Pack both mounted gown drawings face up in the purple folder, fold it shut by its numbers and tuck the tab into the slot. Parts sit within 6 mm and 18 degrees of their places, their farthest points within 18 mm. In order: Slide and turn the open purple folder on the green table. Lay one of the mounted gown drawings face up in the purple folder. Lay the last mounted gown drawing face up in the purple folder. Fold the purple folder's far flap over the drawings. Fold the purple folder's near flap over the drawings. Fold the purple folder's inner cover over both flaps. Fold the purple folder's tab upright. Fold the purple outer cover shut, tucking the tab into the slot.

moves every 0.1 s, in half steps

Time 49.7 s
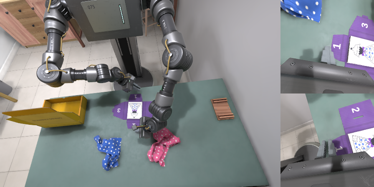C562 R479694361557582498495501400009e381618344 L472701293442582502504500600000e528608346

R500542498496496502497
R500534496
R500524496
R500518498
hold
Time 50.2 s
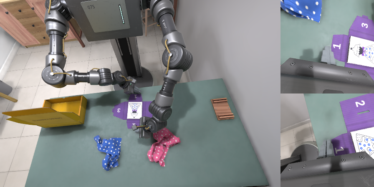C562 R479701360557582498496500400001e381624346 L472701293442582502504500600000e528608346

R500504498
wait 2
R499504490 L500504506
R499504484 L501504512
R499502484 L501502514
R499500488 L501498508
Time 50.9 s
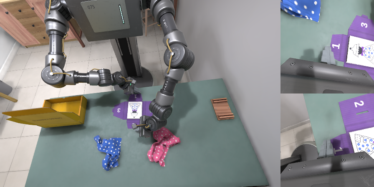C562 R478701359557582499497501400000e381623345 L472701294442582502504501600000e530607347

R499496490 L500494506
R499492492e500488496 L500492504
R500492498e502492498 L500496498
R500498504e500498500 L500500494
R498506506e500504502 L500506496
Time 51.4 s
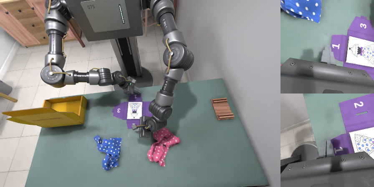C562 R478701359557582498496500400001e381622345 L472700293443582502504500600000e529607346

R500508502e500506502 L500508498
R500508494e498504500 L500508506
R501504490 L501502510
R501502488 L501500510
R501500488 L500498506
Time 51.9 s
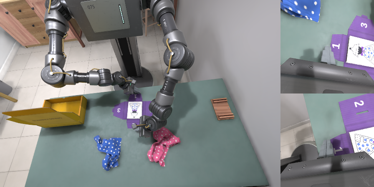C562 R478701359557582499497501400000e381623345 L472701294443582502504500600000e530607347

R499494488 L500494506
R499486488 L501488508
R499480488 L501484512
R499480486 L499482514e516490503
R499480484 L499482514
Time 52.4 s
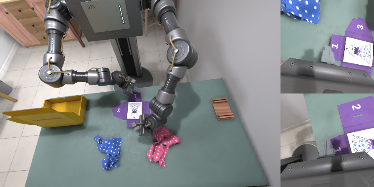C562 R478697358557582499497501400000e381620344 L472697295442582501503501600000e533604347

R499482482 L501484516502502500500
R499488482 L501490514
R499496488
R500508502 L500510494
R501516516 L499518482
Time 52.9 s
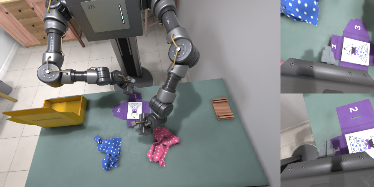C562 R478696357557582498496500400001e381618344 L472696296443582502504500600000e534603347

R499520520 L499522478
R499518518 L499518480
R501516512 L499516488
R500514506 L500514496
R500510502 L500510500
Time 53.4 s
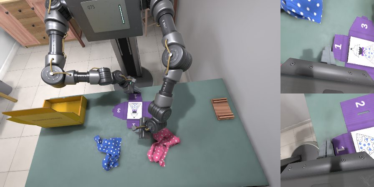C562 R478701361557582498496500400001e381623345 L472700292443582503504500600000e528608346

hold
hold
hold
R499500490 L501494512
R499500482 L503490520
R499498486 L503486516500498502500
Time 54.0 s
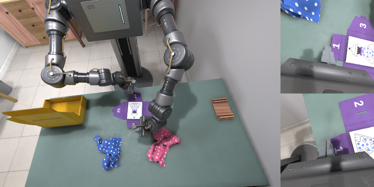C562 R478701359557582498496500400001e381623345 L472700294443582502504500600000e531607347

L501484510
L499480514
L499474520500502502500
L500474526
L502476530502500504500
